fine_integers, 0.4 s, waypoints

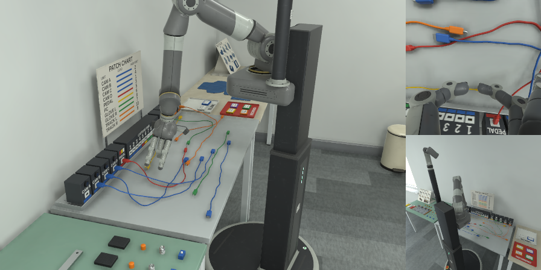R 402 277 63, 16 0 -99, -29 96 -5, 16, tips 0 -21 158, 30 125 156, 0 19 160, -30 122 159. Base. Camera -506 1521 820, 45 -80 -40, -87 -50 1
40212,27708,6319,-4370,29468,-410,1630,0,-2107,15805,3034,12513,15648,0,1853,16049,-3034,12246,15904,0,0,0

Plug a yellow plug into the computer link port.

42063,29113,6503,-15261,26076,1110,1650,0,-2098,15812,3034,12498,15652,0,1884,15970,-3034,12570,15584,5,1,-2
